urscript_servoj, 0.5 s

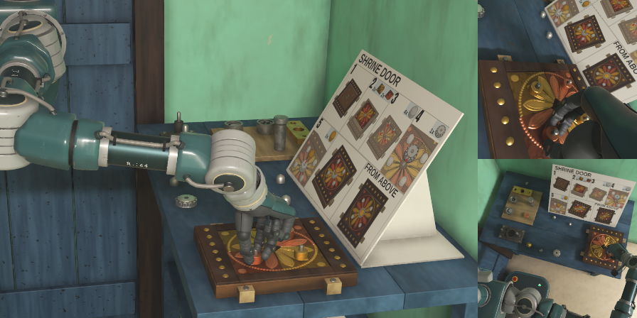R joints 101 102 -107 89 120 -64 -63, 383 -516 42, 0 0 -100, 76 65 0, 15, tips 17 31 124, 24 63 125, 5 59 125, -10 43 56, -22 42 51. Torso joints 592. Base. Camera 45 -1595 653, 25 89 -37, 97 -26 3
servoj([1.7605, 1.7847, -1.8702, 1.5532, 2.0999, -1.1087, -1.0979])
rq_move(216)
set_thumb([0.017, 0.031, 0.124])
set_index([0.024, 0.063, 0.125])
set_middle([0.005, 0.059, 0.125])
set_ring([-0.010, 0.043, 0.056])
set_little([-0.022, 0.042, 0.051])
set_torso([0.592])
set_base([0.000, 0.000, 0.0000])

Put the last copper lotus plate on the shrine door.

servoj([1.7899, 1.8086, -1.7356, 1.6262, 2.0145, -1.2028, -0.9137])
rq_move(170)
set_thumb([0.016, 0.024, 0.124])
set_index([0.024, 0.071, 0.125])
set_middle([0.006, 0.071, 0.125])
set_ring([-0.010, 0.041, 0.060])
set_little([-0.022, 0.040, 0.054])
set_base([0.000, 0.000, 0.0006])
